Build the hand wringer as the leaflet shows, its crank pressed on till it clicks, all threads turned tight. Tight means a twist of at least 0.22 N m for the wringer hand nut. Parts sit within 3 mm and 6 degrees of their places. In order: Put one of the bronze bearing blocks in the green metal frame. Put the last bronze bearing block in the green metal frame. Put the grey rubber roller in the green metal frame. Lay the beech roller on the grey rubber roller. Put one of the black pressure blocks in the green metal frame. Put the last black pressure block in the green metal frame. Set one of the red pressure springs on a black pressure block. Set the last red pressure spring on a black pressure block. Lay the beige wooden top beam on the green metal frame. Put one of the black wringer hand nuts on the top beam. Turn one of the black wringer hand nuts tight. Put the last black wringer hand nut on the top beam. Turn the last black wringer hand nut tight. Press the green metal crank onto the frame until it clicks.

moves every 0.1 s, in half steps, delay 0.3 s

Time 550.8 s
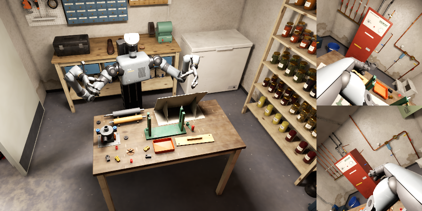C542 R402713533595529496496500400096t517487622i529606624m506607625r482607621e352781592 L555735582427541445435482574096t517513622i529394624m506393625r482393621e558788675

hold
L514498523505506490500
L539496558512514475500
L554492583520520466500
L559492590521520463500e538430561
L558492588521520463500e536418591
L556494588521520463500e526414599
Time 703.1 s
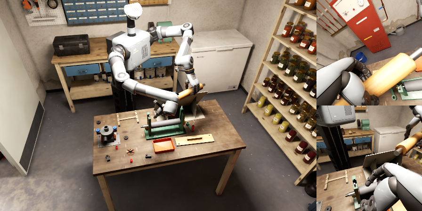C542 R497745497445583512540514591019t517522623i526571625m506544575r487540566e444688514 L554732544493599512444486581042t517483623i526424625m506424624r485424621e556662650

L395556477497526499500e480532456
L398560487497526499500e480530460
L404560491498524501500
L415560494500520500500
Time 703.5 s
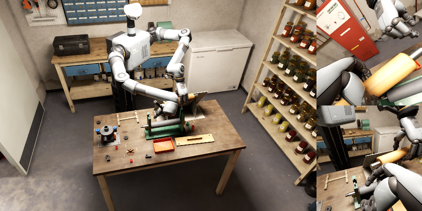C542 R497745497445583512540513591019t517522623i526571625m506544575r487540566e444688514 L534742532496599514463485592042t517483623i526424625m506424624r485424621e551668636

L446554496500512500500
L478546499500506500500
L499526503
hold
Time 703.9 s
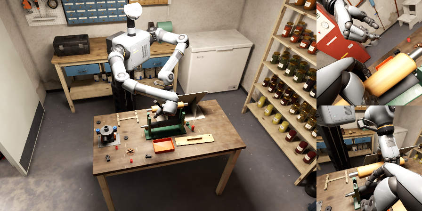C542 R497745497445583512540514591019t517522623i526571625m506544575r487540566e444688514 L514756530498599515478486597042t517483623i526424625m506424624r485424621e546675627

Li498528492m500517494r500507499
hold
L496494501
hold
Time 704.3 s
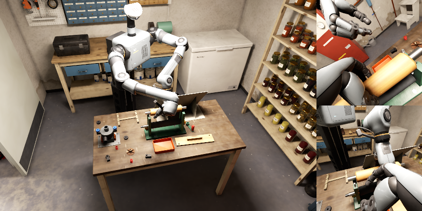C542 R497745497445583512540514591019t517522623i526571625m506544575r487540566e444688514 L514762530499599515480485597042t517483623i526424625m506424624r485424621e545680625

L496494501
hold
hold
hold
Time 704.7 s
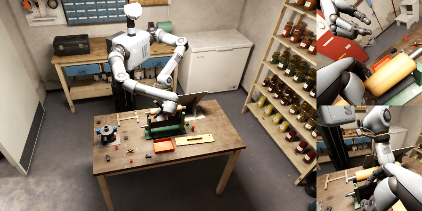C542 R497745497445583512540513591019t517522623i526571625m506544575r487540566e444688514 L513762530499599515479486597042t517483623i526424625m506424624r485424621e545680625

L501500496
L502506493
L502512495
L502516499
L501520502
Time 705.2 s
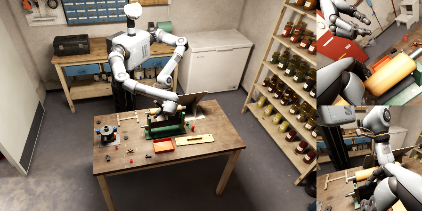C542 R497745497445583512540514591019t517522623i526571625m506544575r487540566e444688514 L513762529499599514479486597042t517483623i526424625m506424624r485424621e545680625

L499518503e495508493
L498508501e496500495
hold
hold
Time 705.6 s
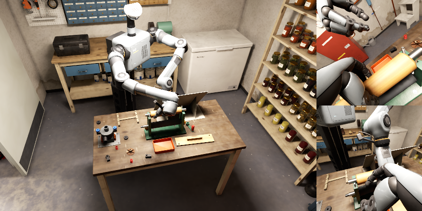C542 R497745497445583512540514591019t517522623i526571625m506544575r487540566e444688514 L514767528498599515480485597042t517483623i526424625m506424624r485424621e544683624

hold
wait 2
L501494504
hold
hold
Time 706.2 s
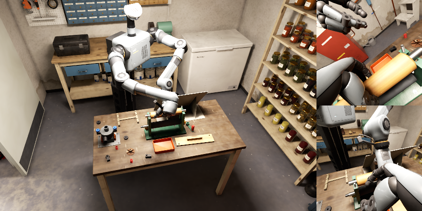C542 R497745497445583512540514591019t517522623i526571625m506544575r487540566e443688514 L514768528499599515479486597042t517483623i526424625m506424624r485424621e543683624

hold
L499516503
L499540503
L499552503
L499548504
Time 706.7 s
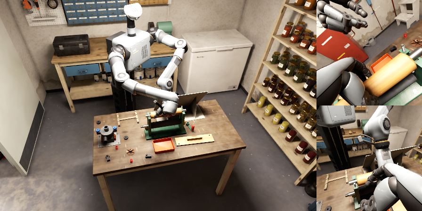C542 R497745497445583512540514591019t517522623i526571625m506544575r487540566e444688514 L514768529499599514480486597042t517483623i526424625m506424624r485424621e544683624

L499536504
L499524504
L499516503e495508498
L497512503e494506494
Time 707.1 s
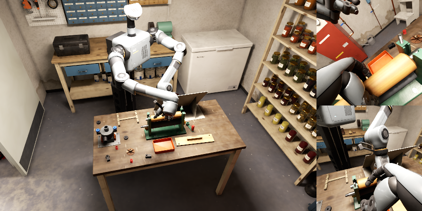C542 R497745497445583512540513591019t517522623i526571625m506544575r487540566e443688514 L514778528499599515480485597042t517483623i526424625m506423624r485424621e542690623

L499506503e497504499
Le500502500
hold
hold
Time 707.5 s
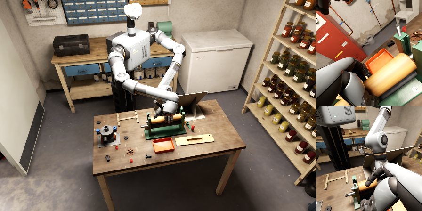C542 R497745497445583512540514591019t517522623i526571625m506544575r487540566e444688514 L514783528499599514480486597042t517483623i526424625m506423624r485424621e541693622

L499506504t503464489i499521495m500513496r500506499
Lt501487498i500507499m500505499r500502500
Lt500501500i500499500m500499500r500499500
Lt500501500i500499500m500499500r500499500
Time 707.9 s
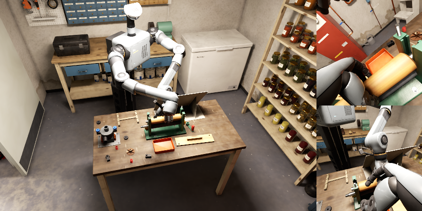C542 R497745497445583512540514591019t517522623i526571625m506544575r487540566e444688514 L514783528499599514480486597042t517483623i526424625m506423624r485424621e541693622

Lt500502500i500499500m500499500r500498500
Lt500502500i500498500m500498500r500498500
Lt500506500i500495500m500495500r500495500
Lt500510500i501489500m500488500r499488500
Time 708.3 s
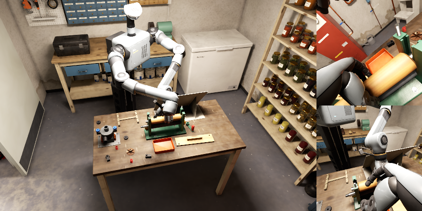C542 R497745497445583512540514591019t517522623i526571625m506544575r487540566e444688514 L514783528499599514480486597047t517485624i526421625m506421624r485422621e541694622

Lt500508500r499490500
Lt500504500i500496500m500495500r500495500
L499494498i500502500m500501500r500502500
L501472497m500503500
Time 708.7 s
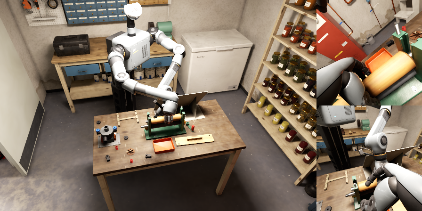C542 R497745497445583512540514591019t517522623i526571625m506544575r487540566e444688514 L514784529499599514480486597058t517490624i527416625m506416625r484416621e541694622

L501448496t500499500
L501436496e509456501
L499440496m500501500e507458502
L501462497e505476502
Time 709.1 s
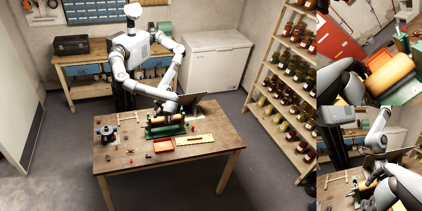C542 R497745497445583512540514591019t517522623i526571625m506544575r487540566e444688514 L514782529499599514479486597066t517494624i527413625m506411625r484412621e541693623

L500486500e500488500
L500498500e500498500
Le500502500
hold
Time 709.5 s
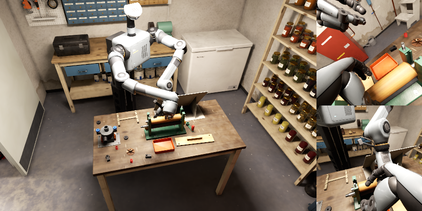C542 R497745497445583512540514591019t517522623i526571625m506544575r487540566e444688514 L514770528499599514479486597064t517494624i527413625m506413625r484413621e543685623

L500492500497496499500
L499480504484482497500
L500460506471468495500
L500448506462460494500
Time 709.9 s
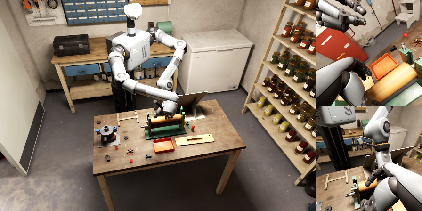C542 R497744497445583512540514591019t517522623i526571625m506544575r487540566e444688514 L514770528499599514479486597064t517494624i527413625m506413625r484413621e543685623

L500446506460458495500
L498448507462458494500
L496450506461458492500e499520503
L497450503461458492500e491520493
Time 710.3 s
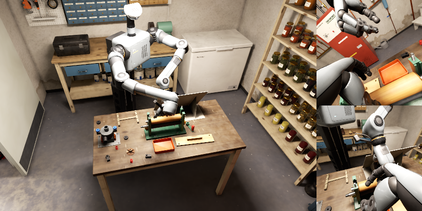C542 R497745497445583512540514591019t517522623i526571625m506544575r487540566e444688514 L514763528501600496460504592064t517494624i527413625m506413625r484413621e547686628

L495452504464460494500e487520488
L497470503478474497500
L498490501491490499500
L502500499
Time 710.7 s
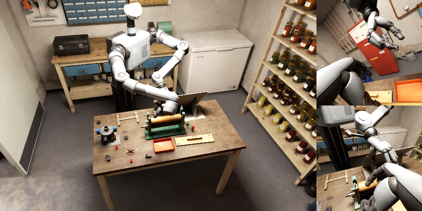C542 R497744497445583512540514591019t517522623i526571625m506544575r487540566e444688514 L514751528511595470436530570064t517494624i527413625m506413625r484413621e547691630

hold
hold
hold
L498500501
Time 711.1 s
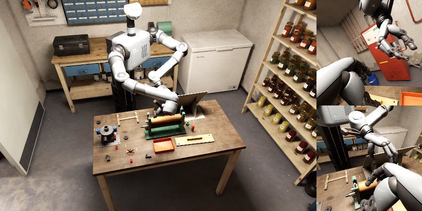C542 R497745497445583512540514591019t517522623i526571625m506544575r487540566e444688514 L514748528516591462429538559064t517494624i527413625m506413625r484413621e546693629

L497502499
hold
L500500500
hold
hold
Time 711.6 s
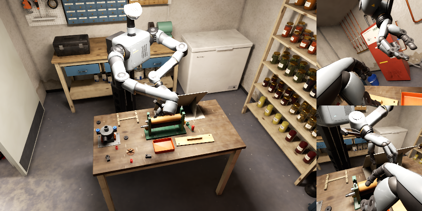C542 R497745497445583512540514591019t517522623i526571625m506544575r487540566e444688514 L514748528516591462429538559064t517494624i527413625m506413625r484413621e546693628

B500500499
B500500495
B500500488
L500500500 B500500480
B500500473
R495500498 L497500497 B500500468
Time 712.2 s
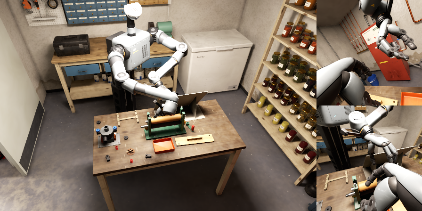C542 R496745497445583512540514591019t517522623i526571625m506544575r487540566e443688514 L513748528516591462429538559064t517494624i527413625m506413625r484413621e546693628

B500500463
B500500458
B500500452
L498500501 B500500447
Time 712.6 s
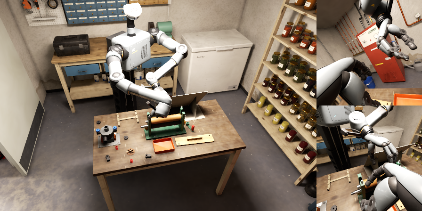C542 R486745493446583516547514587019t517522623i526571625m506544575r487540566e434688514 L505748522513591461433538564064t517494624i527413625m506413625r484413621e545693620

R498500501 B500500442
B500500438
B500500434
R498498501 B500500429
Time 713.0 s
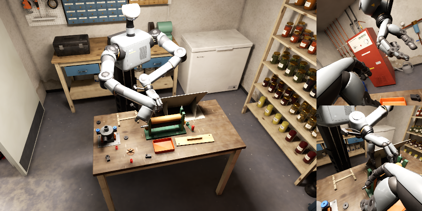C542 R465745488449583523558514580019t517522623i526571625m506544575r487540566e416688516 L488748514508591459443538573064t517494624i527413625m506413625r484413621e541693606

L499498503 B500500425
B500500422
R498500501 B500500420
L498500501500502500500 B500500417
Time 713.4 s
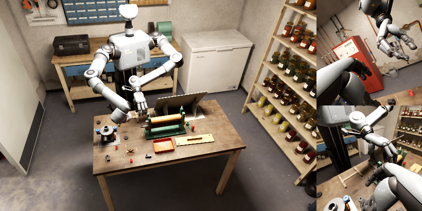C542 R434745486454583533573514567019t517522623i526571625m506544575r487540566e392688523 L462748507500591458458538583064t517494624i527413625m506413625r484413621e532693586

B500500415
B500500414
B500500413
B500500412
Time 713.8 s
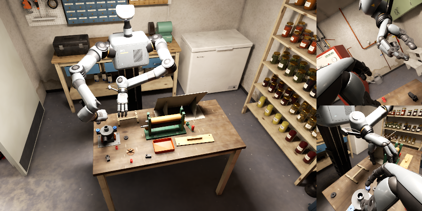C542 R398745491463583542587514548019t517522623i526571625m506544575r487540566e366688537 L430748505490591460479538590064t517494624i527413625m506413625r484413621e516693566

B500500412
B500500413
B500500414
B500500415
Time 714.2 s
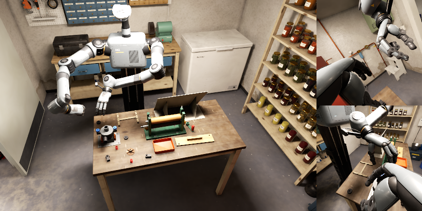C542 R361745506475583550596513525019t517522623i526571625m506544575r487540566e341688559 L395748512480591464503538593064t517494624i527413625m506413625r484413621e495693549

B500500417
B500500420
B500500423
B500500426
